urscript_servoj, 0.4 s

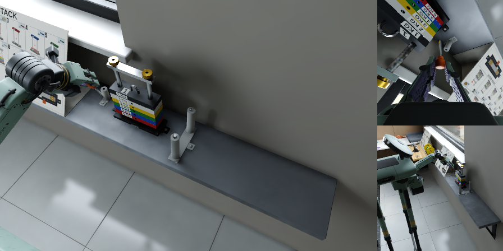R joints -89 87 62 112 -80 -80 120, 728 272 184, 65 4 -76, -49 78 -38, 20. Torso joints 591. Base. Camera 262 -176 806, 54 15 -83, 30 -95 2
servoj([-1.5545, 1.5119, 1.0897, 1.9505, -1.4010, -1.3980, 2.0873])
rq_move(212)
set_torso([0.591])
set_base([0.000, 0.000, 0.0000])

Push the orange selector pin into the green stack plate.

servoj([-1.6277, 1.4071, 1.0322, 2.0981, -1.4471, -1.4571, 1.5063])
rq_move(233)
set_base([0.000, 0.000, 0.0001])
